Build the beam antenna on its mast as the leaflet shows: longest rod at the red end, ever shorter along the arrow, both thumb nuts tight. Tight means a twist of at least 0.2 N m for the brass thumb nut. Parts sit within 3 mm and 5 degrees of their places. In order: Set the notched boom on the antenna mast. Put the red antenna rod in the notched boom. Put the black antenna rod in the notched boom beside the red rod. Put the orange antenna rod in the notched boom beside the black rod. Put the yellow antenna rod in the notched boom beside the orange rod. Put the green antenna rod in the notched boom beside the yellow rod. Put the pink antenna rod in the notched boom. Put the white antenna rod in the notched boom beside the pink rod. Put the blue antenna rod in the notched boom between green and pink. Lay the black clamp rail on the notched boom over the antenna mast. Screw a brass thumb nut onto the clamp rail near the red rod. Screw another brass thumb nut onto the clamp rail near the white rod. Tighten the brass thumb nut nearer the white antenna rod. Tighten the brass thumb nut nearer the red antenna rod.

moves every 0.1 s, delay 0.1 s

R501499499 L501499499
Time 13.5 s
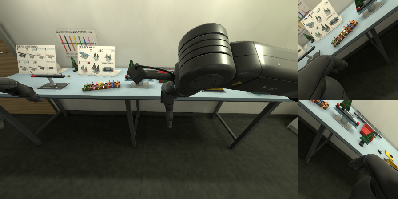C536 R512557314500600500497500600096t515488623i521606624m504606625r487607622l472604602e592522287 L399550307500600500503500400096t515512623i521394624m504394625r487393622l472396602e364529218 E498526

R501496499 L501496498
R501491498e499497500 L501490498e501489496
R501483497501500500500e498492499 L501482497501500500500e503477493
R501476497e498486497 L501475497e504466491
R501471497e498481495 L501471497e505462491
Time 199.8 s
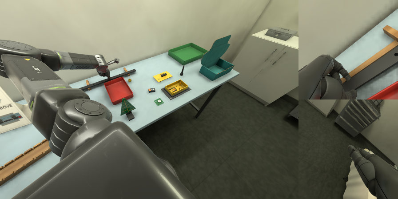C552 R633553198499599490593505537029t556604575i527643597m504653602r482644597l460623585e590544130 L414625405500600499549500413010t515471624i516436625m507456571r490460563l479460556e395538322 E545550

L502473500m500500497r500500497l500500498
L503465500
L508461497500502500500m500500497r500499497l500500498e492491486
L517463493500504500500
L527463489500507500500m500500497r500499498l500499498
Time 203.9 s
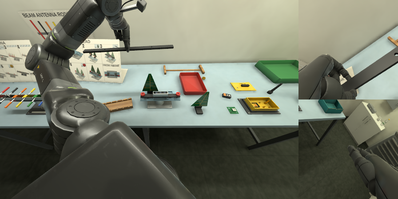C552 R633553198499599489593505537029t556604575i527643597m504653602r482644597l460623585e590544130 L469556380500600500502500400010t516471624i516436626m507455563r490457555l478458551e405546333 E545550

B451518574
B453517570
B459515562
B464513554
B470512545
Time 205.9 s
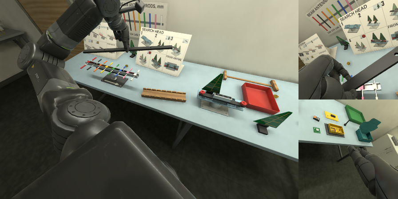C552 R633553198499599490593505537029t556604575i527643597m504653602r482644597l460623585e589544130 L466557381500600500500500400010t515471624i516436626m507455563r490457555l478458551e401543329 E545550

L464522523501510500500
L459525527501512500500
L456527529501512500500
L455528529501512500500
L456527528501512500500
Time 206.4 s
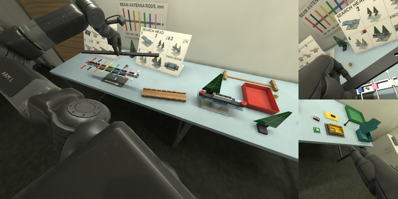C552 R633553198499599490593505537029t556604575i527643597m504653602r482644597l460623585e590544130 L450568392499600500484500401010t515471624i516436626m507455563r490457555l478458551e391533314 E545550

L459525527501512500500
L462523525501511500500
L467521522501509500500
L472518518501508501500
L477516515501506501500
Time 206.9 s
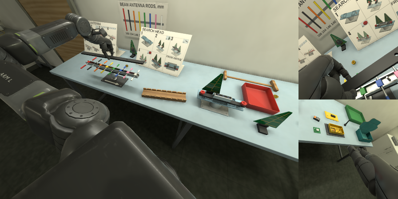C552 R633553198499599490593505537029t556604575i527643597m504653602r482644597l460623585e590544130 L431580404500600501466501406010t515471624i516436626m507455563r490457555l478458551e389534311 E545550

L485518510501504501500
L492521506500503500500
L498520502
L500516501500500500500
L501509500
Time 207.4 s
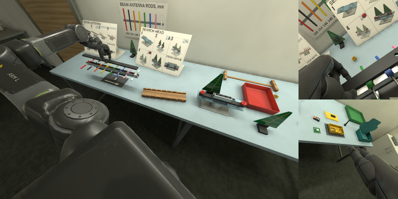C552 R633553198499599490593505537029t556604575i527643597m504653602r482644597l460623585e590544130 L424590409500600502459501409010t515471624i516436626m507455563r490457555l478458551e389537313 E545550

hold
hold
hold
L501501500
L500504500
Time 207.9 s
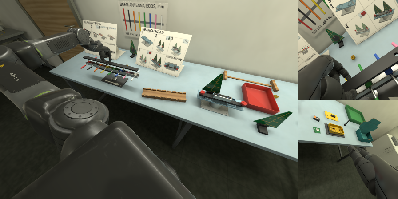C552 R633553198499599490593505537029t556604575i527643597m504653602r482644597l460623585e590544130 L424592409500600502460502408010t515471624i516436626m507455563r490457555l478458551e389537313 E545550

L500505500500501499500
L500505501
hold
hold
L501499500
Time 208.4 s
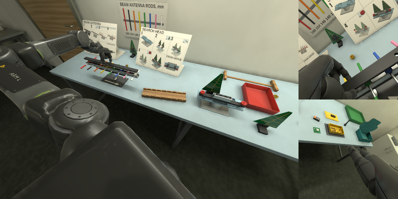C552 R633553198499599490593505537029t556604575i527643597m504653602r482644597l460623585e590544130 L423594409501600502459502409010t516471624i516436626m507455563r490457555l478458551e389538313 E545550

hold
hold
hold
hold
L501501500
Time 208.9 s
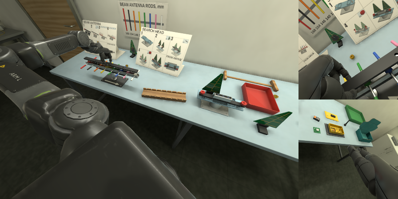C552 R633553198499599490593505537029t556604575i527643597m504653602r482644597l460623585e590544130 L423594409501600502459502409010t515471624i516436626m507455563r490457555l478458551e389537313 E545550

L501504500
L501506500
L501506500499500500500
L501505501
L501506501
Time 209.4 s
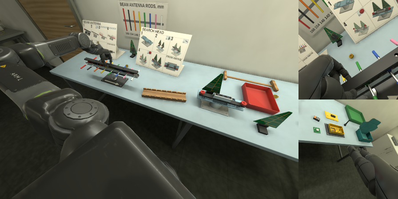C552 R633553198499599490593505537029t556604575i527643597m504653602r482644597l460623585e590544130 L423597409501600502459502409010t515471624i516436626m507455563r490457555l478458551e389538313 E545550

L501506500
L502506500
L502505500
L502504500
hold
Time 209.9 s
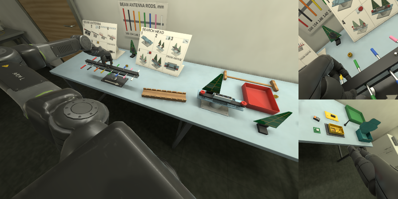C552 R633553198499599490593505537029t556604575i527643597m504653602r482644597l460623585e590544130 L423600409501600501459502409010t515471624i516436626m507455563r490457555l478458551e390538314 E545550

L501500500
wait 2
L501499500500499500500
hold
L501498500
hold
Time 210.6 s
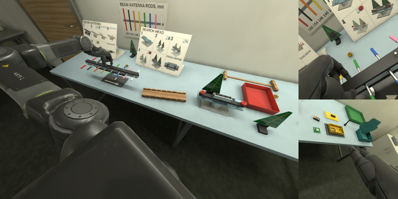C552 R633553198499599490593505537029t556604575i527643597m504653602r482644597l460623585e590544130 L423600409501600502460502408010t515471624i516436626m507455563r490457555l478458551e390538314 E545550

L501499500
L501500501
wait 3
L501500500t502486496i502514495
Lt501495499i501505499
Lt500501500i500499500
L501498500i500499500
L501491500t500502500i500499500
L502483500t500502500i500498500
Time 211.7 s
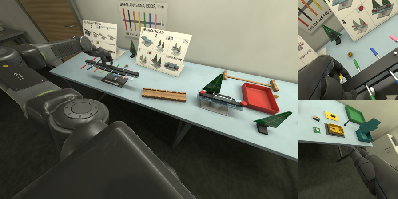C552 R633553198499599490593505537029t556604575i527643597m504653602r482644597l460623585e590544130 L423600409501600502460502408013t515472624i516433626m507455563r490457555l478458551e390538314 E545550

L503475499501499500500t500506500i500495500m500501502r500501501l500501501
L506472497500498500500t500505500m500501506r501503503l501503503e497499494
L511472493500496500500m500502507r500501505l501503504
L518472489500493500500m500501507r500501504l501501505
L524471485499490500500m499500506r500501507l500500503
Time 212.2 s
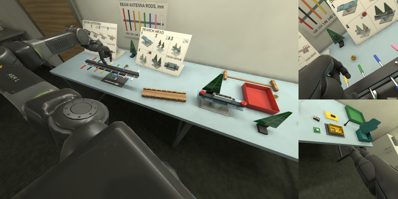C552 R633553198499599490593505537029t556604575i527643597m504653602r482644597l460623585e590544130 L425590407501600502462502407020t515478624i516428626m507457568r490459558l478461553e389537312 E545550

L529466481499488500500i499500499r500501505l500500502
L533462479499486500500r500500504l500500502
L534461478499486500500i499500500r500500502
L533462479499486500500l501500502
L530465480499487500500
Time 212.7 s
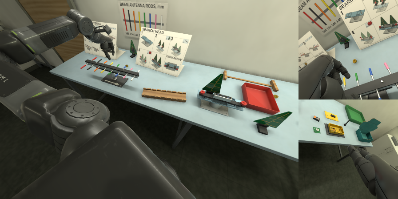C552 R633553198499599490593505537029t556604575i527643597m504653602r482644597l460623585e590544130 L438574399501600501481502402021t515478624i515428625m506457574r490460566l478461558e389532309 E545550

L528469482499489500500
L525473484499490500500i500501500l500500501
L521476487499491500500
L518480489499493501500
L514484492499495501500
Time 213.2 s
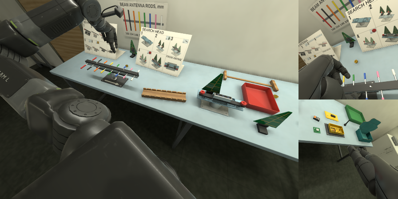C552 R633553198499599490593505537029t556604575i527643597m504653602r482644597l460623585e590544130 L449560390500600501500501400021t515478624i515428626m506457574r490460566l479461560e392531315 E545550

L511488494499496500500
L507493497
L504497499
hold
hold
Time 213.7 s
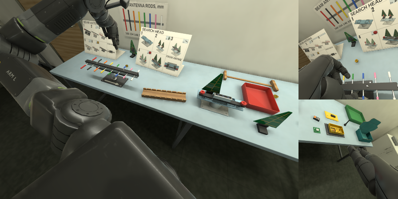C552 R633553198499599490593505537029t556604575i527643597m504653602r482644597l460623585e590544130 L454555387500600500506500400021t515478624i515428626m506457574r490460566l479461560e394532319 E545550

hold
B501499498
B506496491
B512491481
B519486470
B525482460
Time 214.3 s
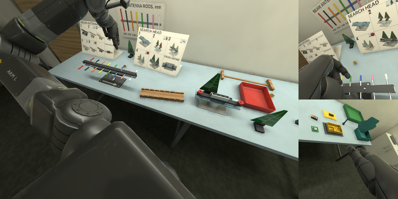C552 R633552198500599490593504537029t556604575i527643597m504653602r482644597l460623585e591544130 L454555387501600500505500400021t515478624i515428626m506457574r490460566l479461560e396533320 E545550

B531477451
B535473443
B540469435
B543466428
B547463423
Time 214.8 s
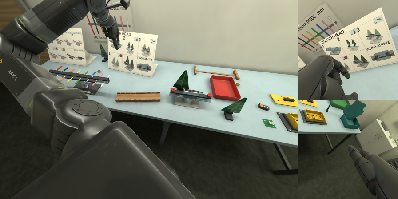C552 R633553198499599489593505537029t556604575i527643597m504653602r482644597l460623585e590544130 L454555387500600500505500400021t515478624i515428626m506457574r490460566l479461560e395533319 E545550

B549461419
B550460417
B550459416
B551459416
B550460418
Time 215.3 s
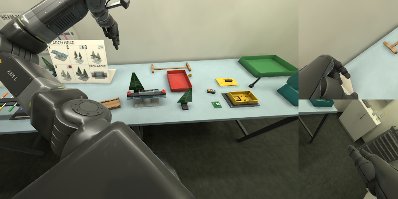C552 R633553198499599489593505537029t556604575i527643597m504653602r482644597l460623585e589544129 L454555387500600499505499400021t515478624i515428626m506457574r490460566l479461560e394532319 E545550

B548462420
B545464425
B543466429
B539470436
B534474443
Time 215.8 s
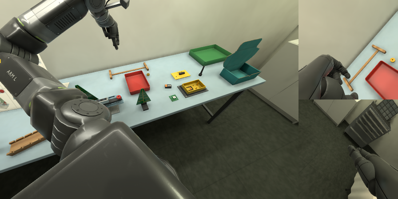C552 R633553198499599490593505537029t556604575i527643597m504653602r482644597l460623585e589544129 L454555387500600500505500400021t515478624i515428626m506457574r490460566l479461560e394532319 E545550

B529478452
B524482462
B518487472
B511492482
B505496492
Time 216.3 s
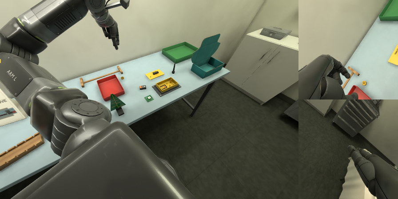C552 R633553198499599490593505537029t556604575i527643597m504653602r482644597l460623585e588544130 L453555387500600500505500400021t515478624i515428626m506457574r490460566l479461560e393532319 E545550

hold
hold
hold
hold
hold
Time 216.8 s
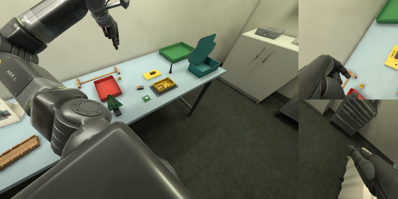C552 R633553198499599490593505537029t556604575i527643597m504653602r482644597l460623585e590544130 L454555387500600500505500400021t515478624i515428626m506457574r490460566l479461560e395532319 E545550

L499508504500498500500
L494517507500496500500
L490528511500494500500
L487536514500492500500
L485544518500490500500
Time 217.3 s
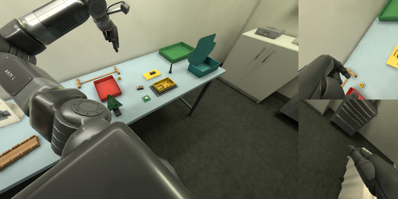C552 R633553198499599490593505537029t556604575i527643597m504653602r482644597l460623585e589544130 L452560389500600500510500400021t515478624i515428626m506457574r490460566l479461560e393532318 E545550

L483550520500488500500
L482554521500488501500
L481555521500488501500
L481555521500488500500
L481554521501487500500
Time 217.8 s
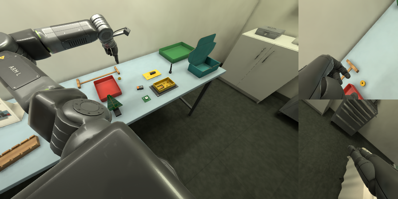C552 R633553198499599490593505537029t556604575i527643597m504653602r482644597l460623585e590544130 L444584398500600499527499404021t515478624i515428626m506457574r490460566l479461560e394532319 E545550

L482552520501487500500
L484549519501489501500
L485544517500490501500
L487539514500491501500
L490533511500493500500
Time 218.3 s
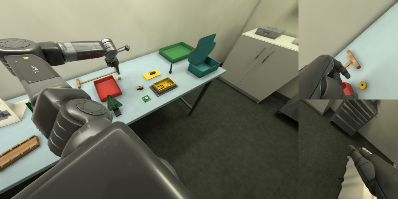C552 R633553198499599490593505537029t556604575i527643597m504653602r482644597l460623585e590544130 L435608407500600499545499411021t515478624i515428626m506457574r490460566l479461560e398538325 E545550

L494529508501495500500
L497523504
L499518502
L501511500
hold
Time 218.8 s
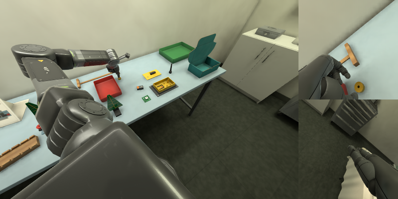C552 R633553198499599490593505537029t556604575i527643597m504653602r482644597l460623585e589544130 L432621410500600500551500414021t515478624i515428626m506457574r490460566l479461560e401544329 E545550

hold
hold
L502505501
L504512502
L504516502
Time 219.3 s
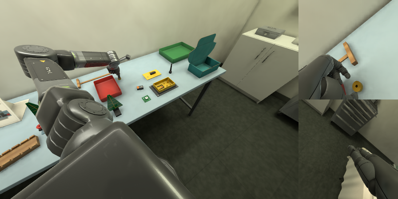C552 R633553198499599490593505537029t556604575i527643597m504653602r482644597l460623585e590544130 L432624410500600500551500414021t515478624i515428626m506457574r490460566l479461560e401544330 E545550

L503515501
L501509500
L501504500
hold
hold
Lt500496500i500506500
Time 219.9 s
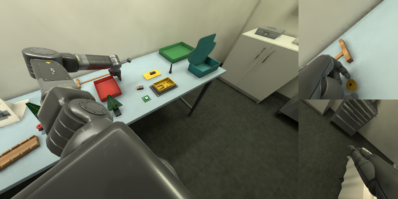C552 R633553198499599490593505537029t556604575i527643597m504653602r482644597l460623585e590544130 L433629410500600500551500414021t515478624i515428626m506457574r490460566l479461560e402547331 E545550

hold
Lt500496500i500506499
Lt500497500i500506499
Lt500497500i500505500
Lt500497500
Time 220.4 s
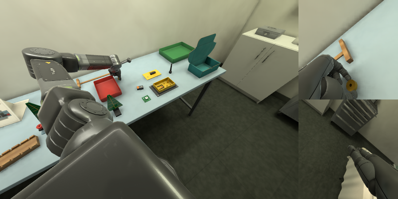C552 R633553198499599490593505537029t556604575i527643597m504653602r482644597l460623585e589544130 L433629411500600500551500414012t515473624i515435625m506457574r490460566l479461560e402547331 E545550

Lt500499500i500501500
Lt500495499i501506498m500500499r500500499l500500499
Lt501490497i502510496m500500497r500500497l501500497
Lt501488497i502511496
L501495500t500487497i501511497m500500497r500500497l501499497
L501485500m500500497r500500497l501500498
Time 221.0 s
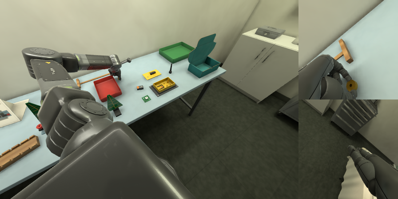C552 R633553198499599490593505537029t556604575i527643597m504653602r482644597l460623585e589544130 L433629410500600500551500414010t516472624i516437625m506456571r490460564l479461557e402547331 E545550

L501472500m500500497r500500497l500500498
L502461500t501489497i502512496m500500497r500500497l500500498
L508455497499501500500
L516451493499503500500m500500497r500499497l500499498
L524449488500505500500
